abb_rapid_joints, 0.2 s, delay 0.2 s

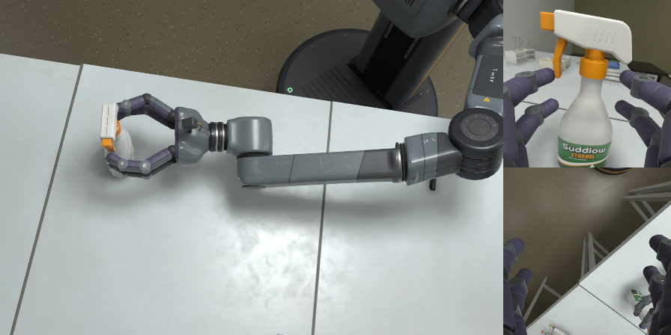R joints 153 41 -133 78 -49 105 114, 565 -242 273, 0 0 -100, 0 100 0, 151, tips 22 -87 176, 22 87 176, -22 87 176, -22 -87 176. L joints 103 34 -117 78 -63 -17 -96, 888 -29 137, 82 -58 2, -58 -81 8, 79, tips 22 49 175, 22 -49 176, -22 -48 176, -22 49 176. Torso joints 459. Camera 1040 434 1201, -28 -23 -93, -78 61 9
T_ROB_R: MoveAbsJ [153.3,41.3,-133.4,78.1,-49.1,104.9,114.3], vmax, fine, tool0;
T_ROB_R: g_MoveTo 151.3;
T_ROB_R: Set_thumb [22.1,-87.4,176.0];
T_ROB_R: Set_index [22.1,87.2,176.1];
T_ROB_R: Set_middle [-22.1,87.2,176.1];
T_ROB_R: Set_ring [-22.1,-87.2,176.1];
T_ROB_L: MoveAbsJ [103.5,34.4,-116.7,77.7,-63.5,-17.2,-96.2], vmax, fine, tool0;
T_ROB_L: g_MoveTo 79.0;
T_ROB_L: Set_thumb [21.9,48.9,175.5];
T_ROB_L: Set_index [22.1,-49.3,176.1];
T_ROB_L: Set_middle [-22.1,-48.3,176.0];
T_ROB_L: Set_ring [-22.1,48.7,175.6];
Set_torso [458.6];

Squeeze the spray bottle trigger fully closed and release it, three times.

T_ROB_L: MoveAbsJ [103.0,34.4,-115.8,76.8,-65.6,-16.5,-94.6], vmax, fine, tool0;
T_ROB_L: g_MoveTo 53.0;
T_ROB_L: Set_thumb [21.9,34.4,175.5];
T_ROB_L: Set_index [22.1,-35.3,176.1];
T_ROB_L: Set_middle [-22.1,-34.6,176.0];
T_ROB_L: Set_ring [-22.1,34.6,175.7];
